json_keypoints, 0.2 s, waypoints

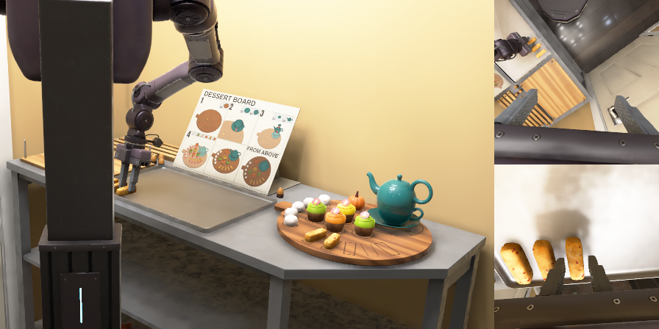R 462 -85 30, -16 18 -97, -75 -66 0, 32. L 513 190 591, 0 0 -100, 0 100 0, 110. Base. Camera -1384 -116 665, 94 -17 -29, -16 -99 5
{"right": {"points": [481.1, -105.9, 146.4, 481.5, -67.2, 29.8, 442.4, -101.9, 29.9]}, "left": {"points": [512.9, 190.4, 711.4, 512.8, 255.4, 591.4, 512.8, 125.4, 591.4]}, "base": [0.0, 0.0, 0.000]}

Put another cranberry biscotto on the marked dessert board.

{"right": {"points": [481.0, -105.8, 139.3, 476.1, -72.0, 22.8, 448.2, -96.7, 22.7]}, "left": {"points": [512.8, 190.2, 711.4, 512.8, 255.3, 591.4, 512.7, 125.3, 591.3]}, "base": [0.0, 0.2, 0.000]}
